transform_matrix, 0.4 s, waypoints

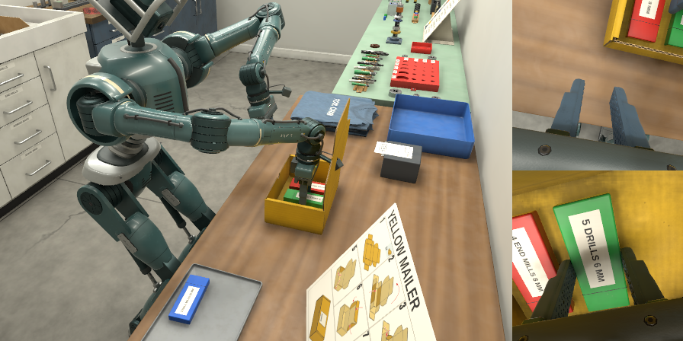R 536 -14 27, -1 0 -100, 2 -100 0, 48. L 391 114 123, 32 -1 -95, 0 -100 1, 28. Base. Camera 737 -983 746, -29 79 -54, 94 34 0
right matrix: 1.000 0.021 -0.007 0.536 0.021 -1.000 -0.005 -0.014 -0.007 0.005 -1.000 0.027; gripper: 0.048
left matrix: 0.948 0.003 0.320 0.391 0.007 -1.000 -0.011 0.114 0.319 0.013 -0.948 0.123; gripper: 0.028
base: 0.000 0.000 0.000

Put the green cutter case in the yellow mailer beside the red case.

right matrix: 1.000 0.020 -0.004 0.536 0.020 -1.000 -0.005 -0.014 -0.004 0.004 -1.000 0.018; gripper: 0.045
left matrix: 0.948 0.003 0.320 0.391 0.007 -1.000 -0.011 0.114 0.320 0.013 -0.947 0.123
